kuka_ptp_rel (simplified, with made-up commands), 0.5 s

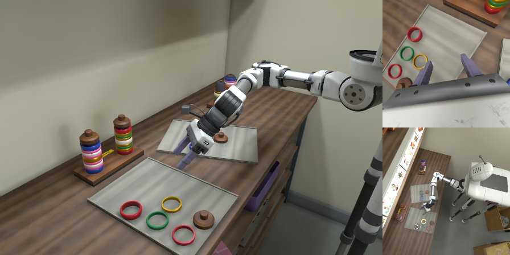R joints 22 84 -92 122 -130 70 61, 656 357 97, 45 45 -77, 70 -71 0, 69. Torso joints 645. Base. Camera 241 943 588, 48 -74 -47, -83 -55 3

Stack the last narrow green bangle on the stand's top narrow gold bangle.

PTP_REL {A1 -17.91, A2 -1.57, A3 -0.28, A4 -11.66, A5 -3.04, A6 0.50, A7 3.24}
